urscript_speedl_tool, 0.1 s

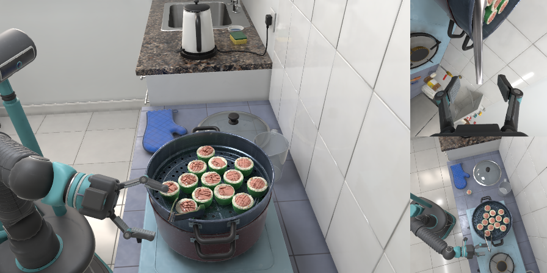R -101 482 398, 95 27 -14, 29 -71 64, 76. Camera 852, -2 61 79, 100 3 0

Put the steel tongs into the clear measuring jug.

speedl(in_tool([-0.001, 0.005, 0.102, 0.02, -0.08, -0.01]), a=5)
rq_move(135)
